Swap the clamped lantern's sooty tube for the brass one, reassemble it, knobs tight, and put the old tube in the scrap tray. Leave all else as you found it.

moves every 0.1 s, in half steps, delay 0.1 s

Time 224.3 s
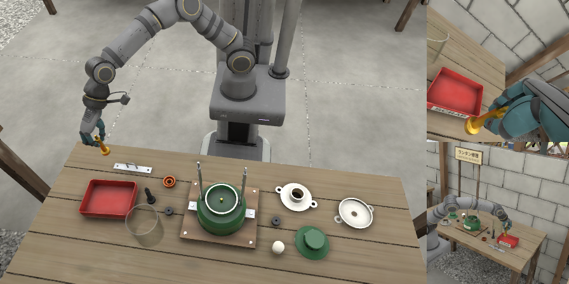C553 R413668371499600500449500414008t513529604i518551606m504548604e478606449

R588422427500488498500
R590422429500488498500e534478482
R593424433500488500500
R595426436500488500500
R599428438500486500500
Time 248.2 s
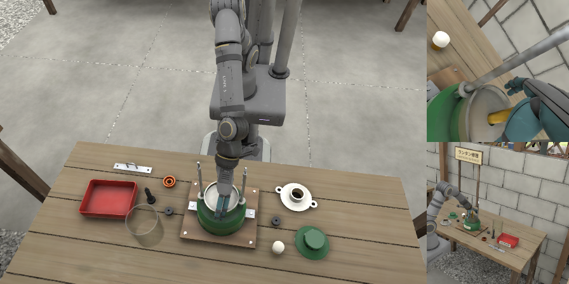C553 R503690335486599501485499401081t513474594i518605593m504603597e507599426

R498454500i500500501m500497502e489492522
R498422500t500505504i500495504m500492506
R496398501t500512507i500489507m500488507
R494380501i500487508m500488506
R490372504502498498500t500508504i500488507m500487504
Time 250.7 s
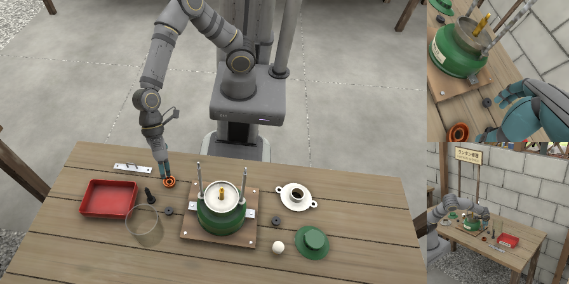C553 R458694363500600500522500403054t513506605i518573605m504572605e475609451

R495598507502498500500
R499572504
R500542500
hold
hold
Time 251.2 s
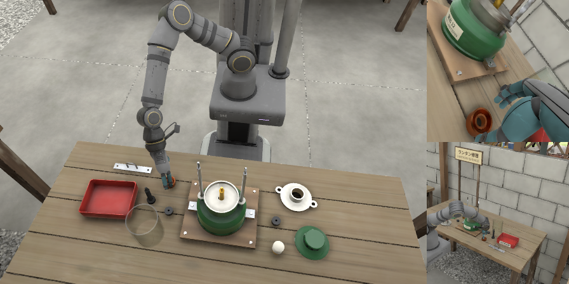C553 R457709363500600501523501403054t513506605i518573605m504572605e469616448

hold
R500498500
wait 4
R502498500
hold
hold
R500500498
hold
hold
R500518500
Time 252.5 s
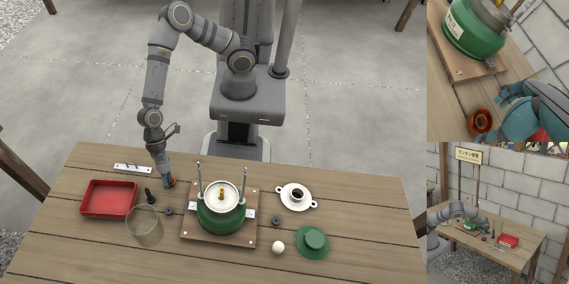C553 R457709363500600501523501403054t513506605i518573605m504572605e469616448

R502534500
R502540500498498500500
R502534500
R500522500
hold
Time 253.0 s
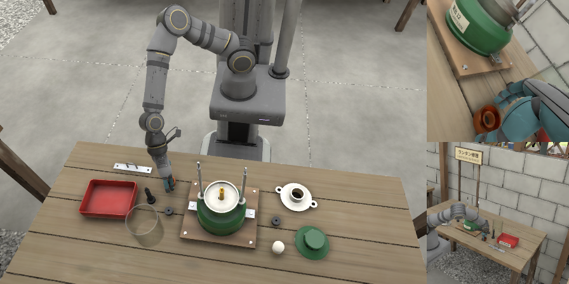C553 R458715363500600500524500403054t513506605i518573605m504572605e466620447

hold
Rt500502500i500498500m500497500
Rt500504500i500495500m500495500
hold
Rt500504500i500495500m500495500
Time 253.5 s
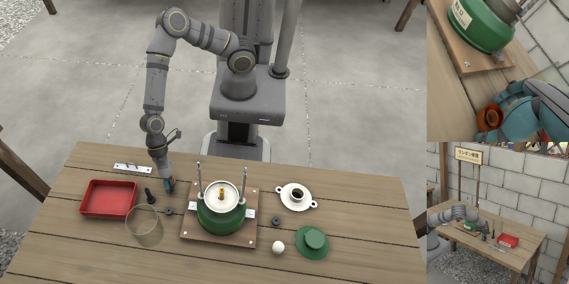C553 R458716363500600500524500403047t513509605i518569605m504568605e466621447

Rt500504500i500495500m500495500
Rt500504500i500495500m500495500
Rt500504500i500495500m500495500
Rt500504500i500495500m500495500
Rt500501500i500499500m500499500
Rt500506499i500497499m500499499
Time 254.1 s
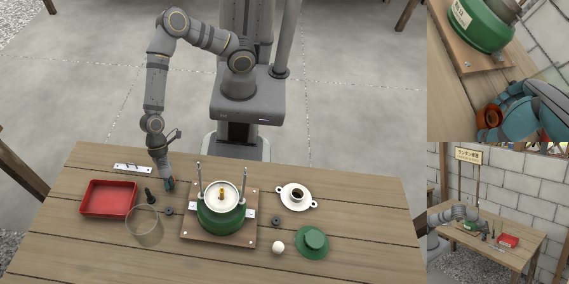C553 R458716363500600500524500403038t513512605i518563606m504562606e466621447

Rt500511498i500495499m500498499
hold
Rt500511499i500493499m500496499
Rt501510499
Rm500495499
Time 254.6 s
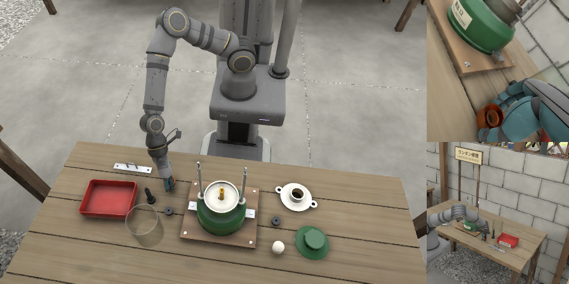C553 R458716363500600500524500403036t513514605i518562605m504563605e466621447

hold
Rt501508499i499494499m500496499
Rt500507499i499495499m500497499
hold
R500488498
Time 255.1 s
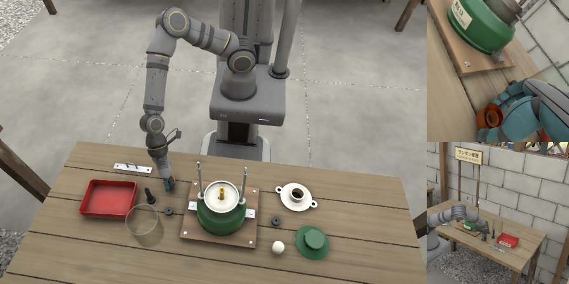C553 R458716363500600500524500403037t513513605i517562605m504562605e466621447

R500466498
R500440498
R502418500
R504400497500502500500
R509380493
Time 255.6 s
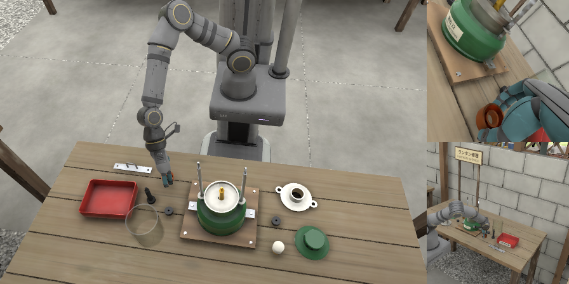C553 R458704363499600500524500403037t513513605i517562605m504562605e471613450

R514368486500504500500t500510499
R521364478502506500500i500494499
R528364473502508498500t501511498
R533366468500510498500m500496499
R539368465500512500500e564460496
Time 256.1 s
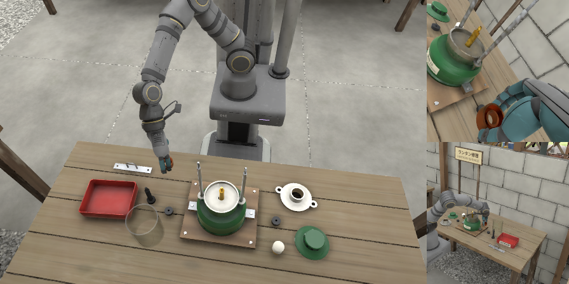C553 R462675359500600500519500402036t513513604i518562605m504562605e485601451

R544372461500512500500e565464492
R554376457500514500500e565470486
R561382454500516500500
R571388450500518500500
R579398447500520500500
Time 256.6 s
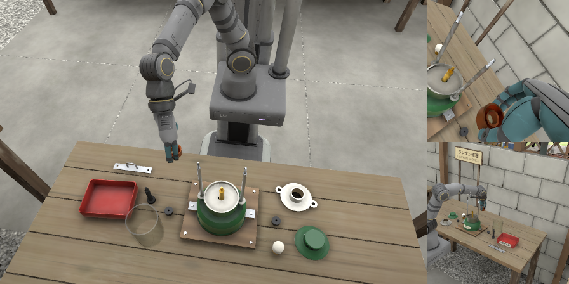C553 R474649350499600500508500400036t513513604i518562605m503562605e499594448

R587416446498522500500
R590440445498522500500
R589476451498522500500
R584512458500520498500
R572554466500516500500
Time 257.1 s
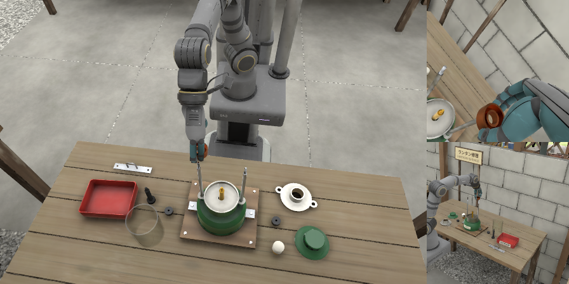C553 R493639340499600500492500400036t513513604i518562605m503562605e507593443

R559590474500514500500
R544616481500510500500t500507500i500496500m500497500
R529626489t500508499i500495499
R517616493t500509499i500494499
R508592497t500511499i500493499m500496499
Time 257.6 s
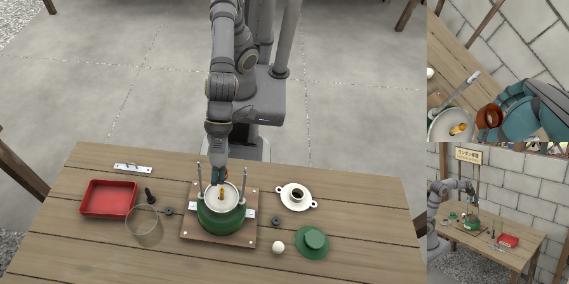C553 R502661336499600500485500401037t513513604i518562605m503562606e506594438

R504562499
hold
R500512500t500507499i499496499m500497499
hold
hold
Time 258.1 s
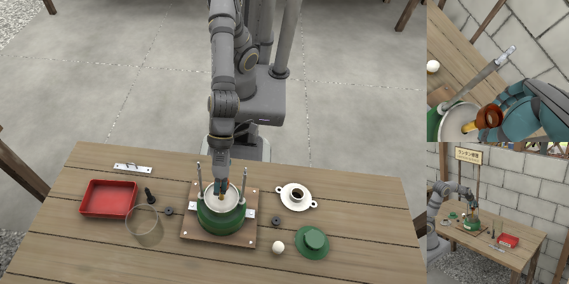C553 R502669336499600500486500401037t513513605i518562605m503562605e505595436

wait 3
R498498500498502500500
hold
R498500500
hold
hold
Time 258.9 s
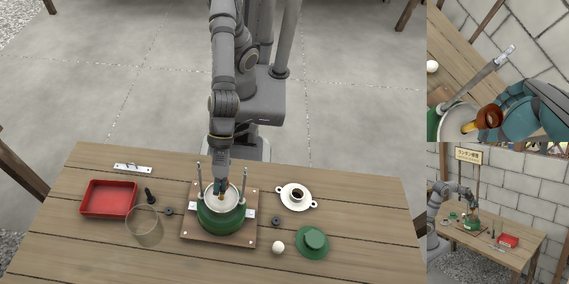C553 R502669336499600499485499401037t513513605i517562605m503562605e505595436

hold
R500508498
R502518498
R502530498
R502536500
R500534500500500502500
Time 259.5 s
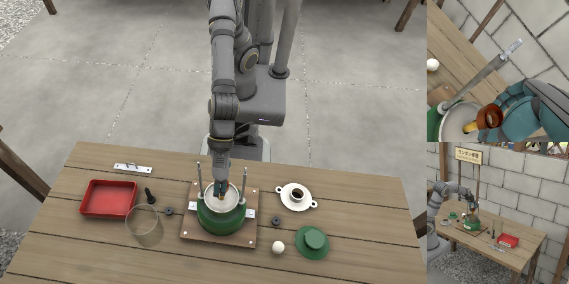C553 R502672335499600499485499401037t513513605i517562605m503562605e505596434

R500526500
R500516500
hold
hold
hold
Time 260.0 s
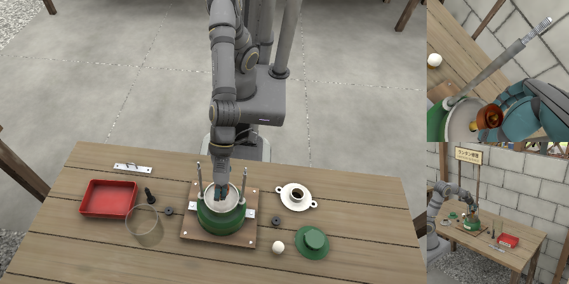C553 R502677335498600500485499401037t513513605i517562605m503562605e505596433

R500512498
R500526498
R500544500
R498554500
R500548500
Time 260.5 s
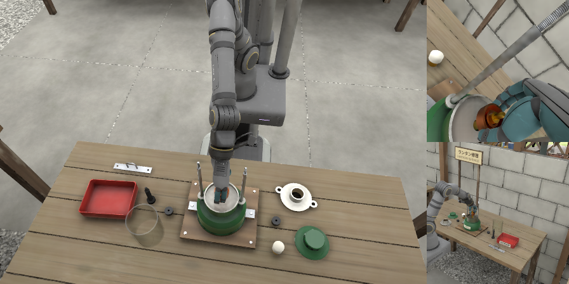C553 R502683335498600500485499401037t513513605i517562605m503562605e505598430

R500534500
R500518500
hold
hold
hold
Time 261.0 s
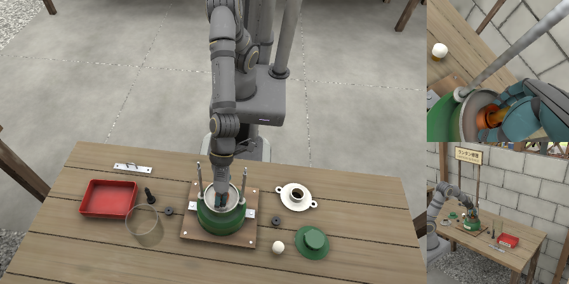C553 R503688335498600500485499401037t513513604i517562605m503562605e505599428

Rt500506499i500497499m500498499
Rt500502500i500499500m500499500
Rt500499500i500501500m500501500
Rt500499500i500501500m500501500
Rt500498500i500502500m500502500
Rt500498500i500503500m500503500
Rt500495500i500506500m500507500
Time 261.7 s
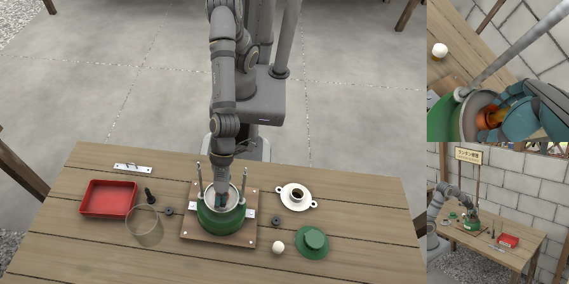C553 R503688335498600500485499401042t512510605i517565605m503564605e505599428

Rt500495500i500508500m500508500
hold
hold
R498496500
R498478500
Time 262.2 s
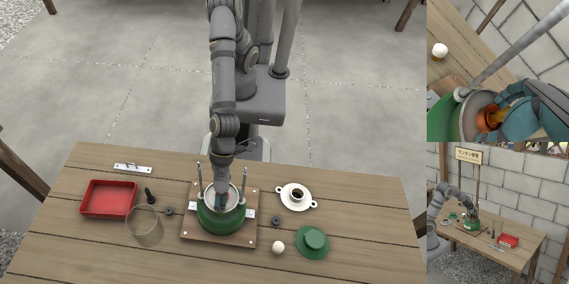C553 R503688335498600500485499401054t512506605i517572605m503572605e505599428

R498454500t500504500i500497500m500497500e489492522
R500420500t500503500i500498500m500499500
R500394498t501508500i500495500m500498500
R503376495t500503500m500497500
R507368493t500504500m500498500
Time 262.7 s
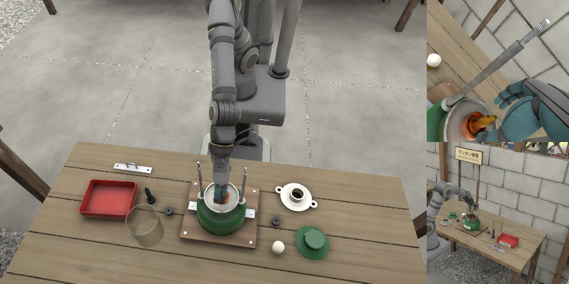C553 R503671335498600499485499401045t513511605i517568605m503570605e505596435

R512366486t499500500m500498500
R519368479500498498500
R529380467t500499500
R542398459502496498500
R553432449
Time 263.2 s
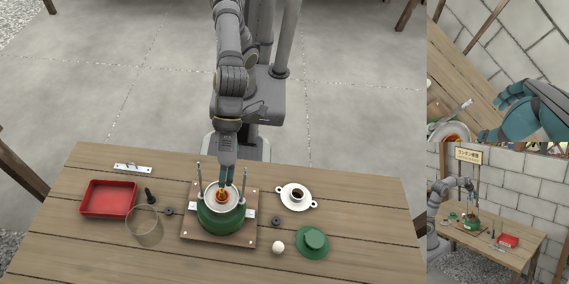C553 R508644330499600499486499401044t512511605i517567605m503568605e507595435

R562466442
R573506436500498500500
R581538434500496500500
R583570438
R578590445500496500500
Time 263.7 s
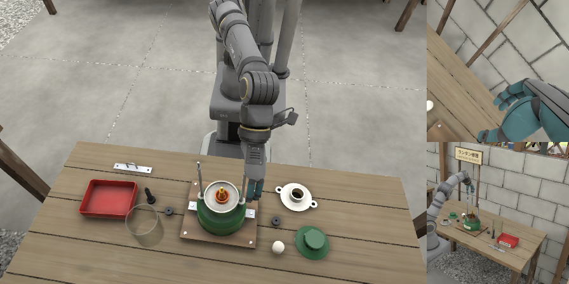C553 R523646317499600501488501401044t513511605i517567605m503568605e508602420

R572604454e515540443
R565612461498496498500e514542449
R555618467e515542453
R549624474
R541626479500498500500
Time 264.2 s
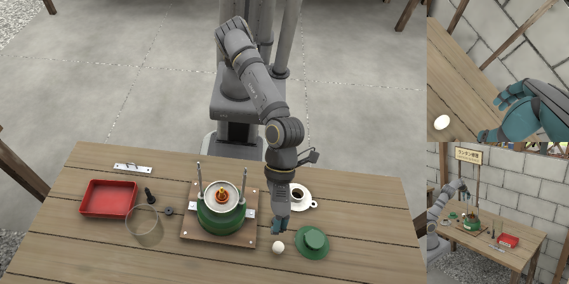C553 R536667309500600500490500401044t513511605i517567605m503568605e511609411

R534628484
R526626488
R519620491
R510600496
R504574499
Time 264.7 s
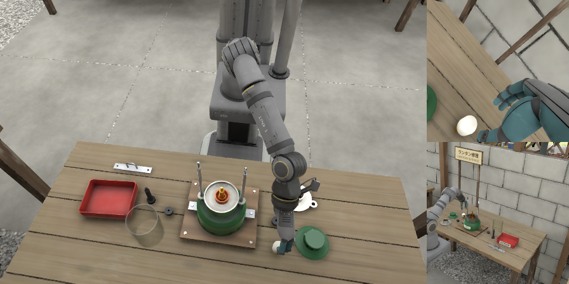C553 R542696306500600501491501400044t513511605i517567605m503568605e516620401

R500542500
hold
hold
hold
hold
R500522500
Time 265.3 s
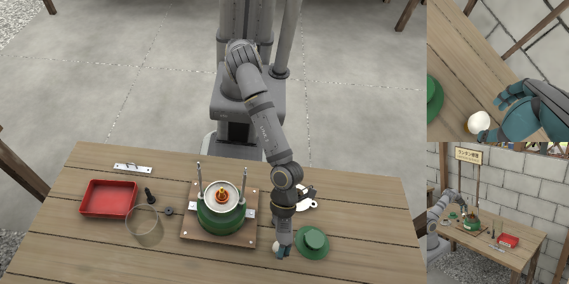C553 R542701306500600500491500400044t513511605i517567605m503568605e517622400

R500544500
R500568500500500498500
R498574502e507532483
R498564502e506530485
R500546502e504522489
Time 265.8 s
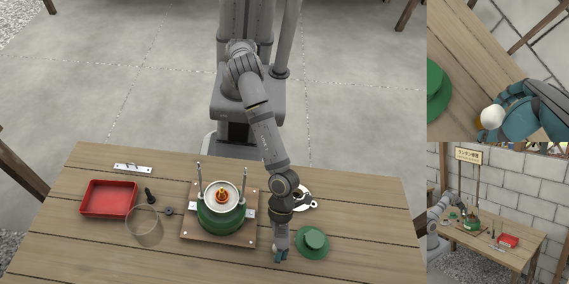C553 R543713306500600500491501400044t513511605i517567605m503568605e519628397

R500524500
hold
hold
Rt500503500i500497500m500497500
Rt500505500i500495500m500495500
Rm500495500
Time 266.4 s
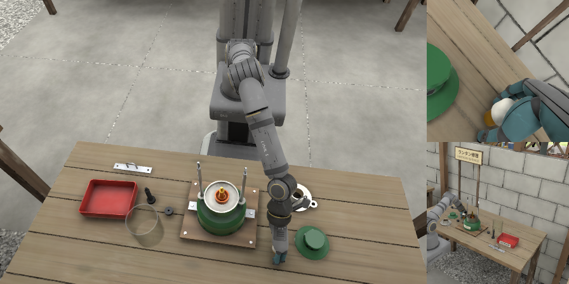C553 R543717306500600500491500400042t513512605i517566605m503567605e519629396

Rt500505500i500495500m500495500
Rt500504500i500495500m500494500
Rt500504500m500495500
Rt500504500i500495500m500494500
Rt500505500i500495500m500494500
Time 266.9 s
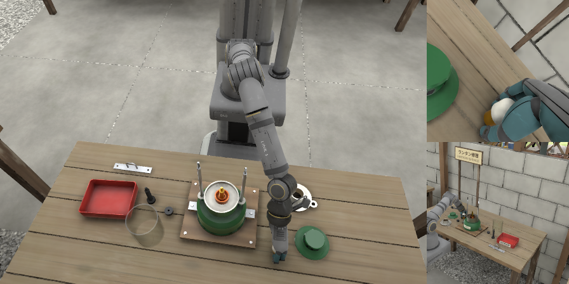C553 R543717306500600500491500400028t513518605i517559605m503558605e519629396

Rt500505500m500494500
Rt500505500i501495500m500494500
Rt500505500i501495500m500494500
Rt500500499i500495500m500499500
Rt500503499i500499500m500498499
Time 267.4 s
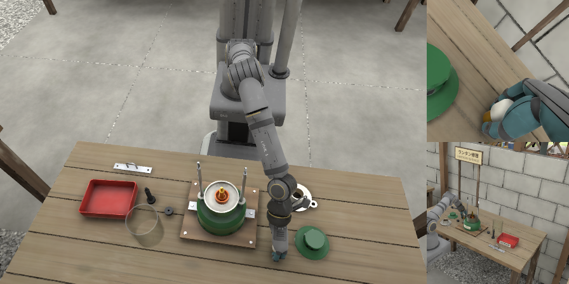C553 R543716306500600500491500400016t513523605i518552606m503551606e519629396

Rt500508498i499498499m500497498
Rt501510498i500497499
Rt500508499i500497499
hold
hold
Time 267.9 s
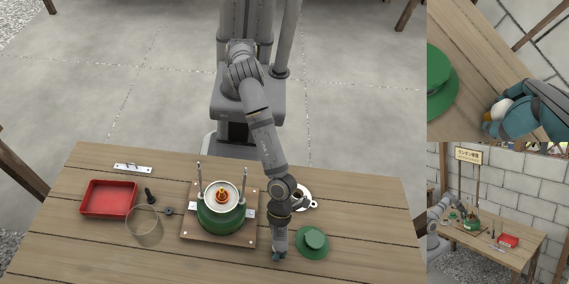C553 R543717306500600500491500400015t513524605i518552605m503552606e519629396

hold
R498478500
R498454500
R496418501
R494394503
R489376506t500507498i499496499m501496499
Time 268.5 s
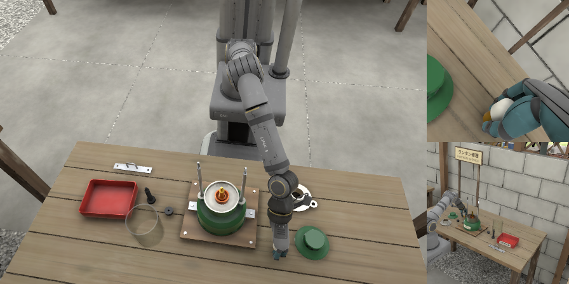C553 R542708306500600500491500400015t513524605i518552605m503552606e517624399

R483368509t500508498
R474368514t500509497i499495498m501495498
R468368517500502500500e470450543
R461370520t500508498i500495498
R453374524
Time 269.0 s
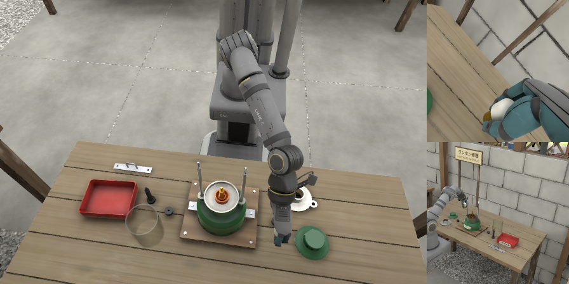C553 R538681308500600500490500400015t513524604i517552605m504551606e512612407

R446378531
R439384536500502500500
R432390543
R425400550
R418416560502504500500
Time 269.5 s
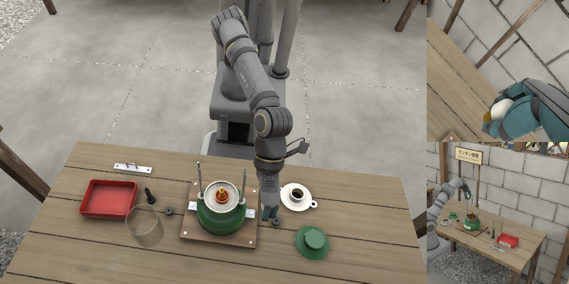C553 R526656315500600499489499401015t513524605i518552605m504551606e507603420

R413436566
R416468568502504500500
R423498565
R436536557500502500500
R447568549500504500500e496486541
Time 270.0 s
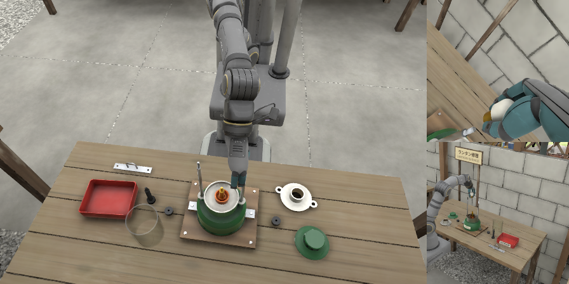C553 R510646328501600500487500401015t513524605i518552605m504551606e506596432

R462594539
R474606526
R486594514
R495572507
R498542502
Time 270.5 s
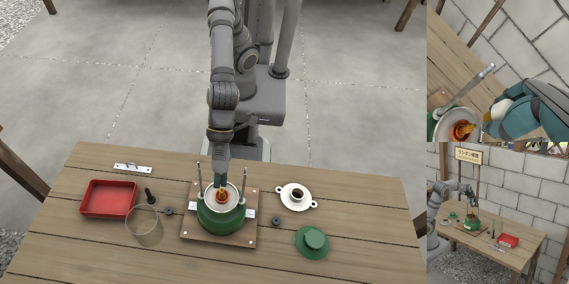C553 R502666336501600500485500401015t513524605i518552605m504551606e504595436

hold
hold
hold
hold
R502508498
R502516498
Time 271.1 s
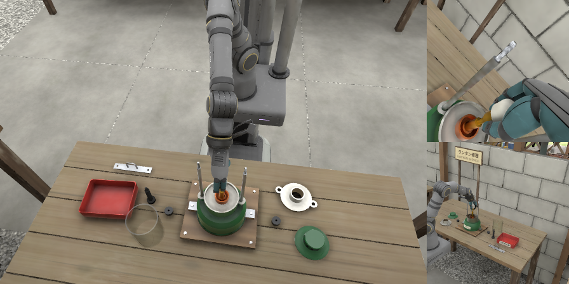C553 R502670336501600500485500401015t513524605i518552605m504551606e504596436

R502526498500500498500
R500528500
R500528500
R500524500
R500516500
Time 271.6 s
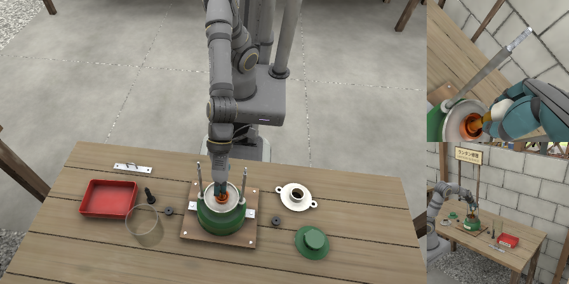C553 R502674336501600500485500401015t513524605i518552605m504551606e503596434

hold
hold
hold
Rt500507498i500497499m500497499
Rt500502500i500499500m500499500
Rt500499500i500501500m500501500
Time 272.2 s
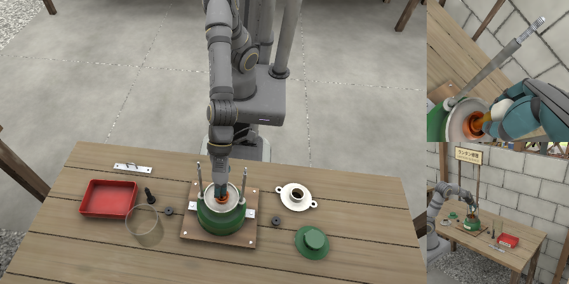C553 R502677336501600500485500401015t513524605i518552605m504552606e503597433

Rt500499500i500501500m500501500
Rt500498500i500502500m500502500
Rt500498500i500503500m500503500
Rt500495500i500506500m500507500
Rt500490499i500511500m500512499
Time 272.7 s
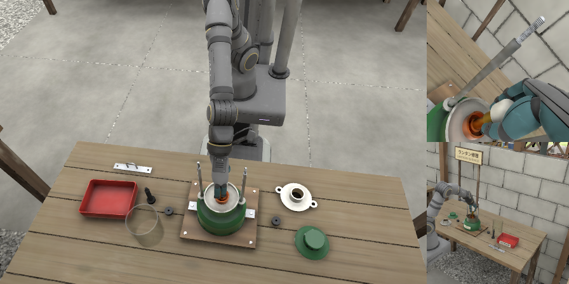C553 R502677336501600500485500401023t513521605i518556605m504556606e503597433

Rt500490499i500511500m500512499
Rt500493500i500508500
Ri500504500
hold
R500498498i500501500
R500480498
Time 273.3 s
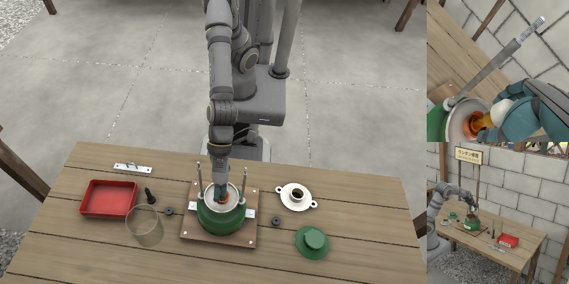C553 R502677336501600500485500401044t513511605i518567605m504567605e503597433

R500456500
R498424500
R496400501t500498500i500503500m500503500
R493382497t500492500i500509500m500508500
R487374492500502502500t500487500i500514500m500513500
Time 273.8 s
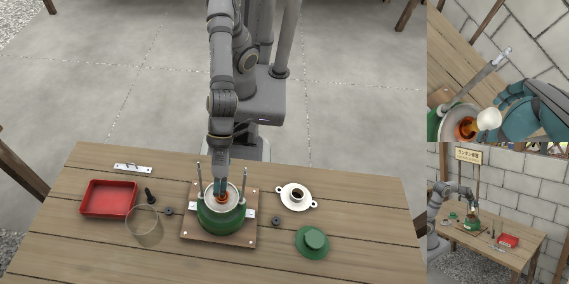C553 R502663335501600500485500401046t513510605i518569605m503569605e505594438

R471382484501504504500t500483499i500517500m500517500
R456396477501508504500t500482497i500517497m500518499
R434424468503512506500t500482494i500516494m500518495
R415450461503514508500t498484493i500514492m500516493
R398482458502516510500t497489494i500510494
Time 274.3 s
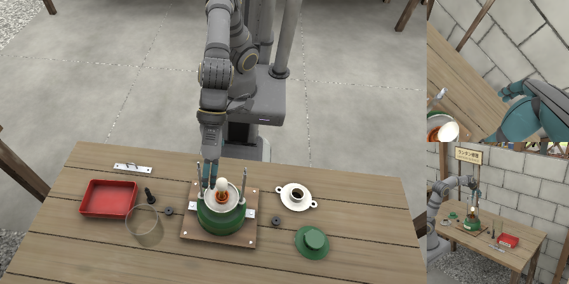C553 R494641331498600500480500402081t513486601i518593602m503594603e502596434

R388508457502518510500e455542446
R385532462502518510500t500498498e456544450
R385550468502518510500t503500499e458546454
R388566473502516510500
R397576478502514510500
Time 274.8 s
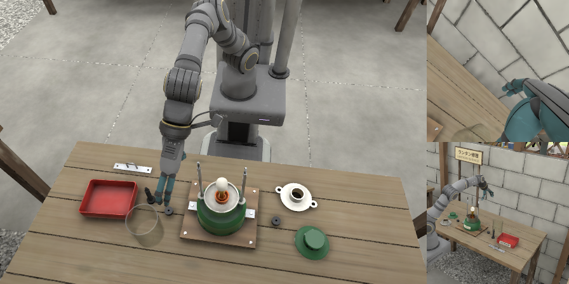C553 R470645323492600503468500405081t512478596i518601597m503602598e493606423

R404588483502514510500
R413596488501512508500
R426606492501510506500
R436612494501508506500
R453616497499506504500
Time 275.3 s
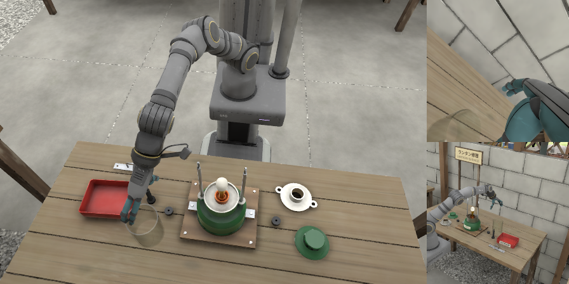C553 R451665320487599505459499409081t513478596i518601597m503602598e488615417

R467612499499504504500
R482594501
R492570499
R498540500
hold
